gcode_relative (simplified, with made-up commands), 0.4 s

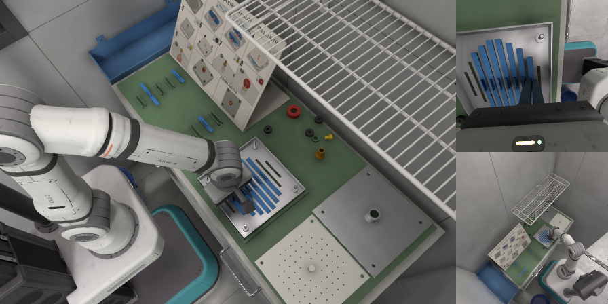R 383 -169 44, 0 1 -100, -100 0 0, 3. Base. Camera 262 -434 868, 21 41 -89, 80 -60 -9

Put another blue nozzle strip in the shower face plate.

G91 G1 X0.1 Y-0.6 Z-7.9 A0.0 B0.0 C0.0 S0.0
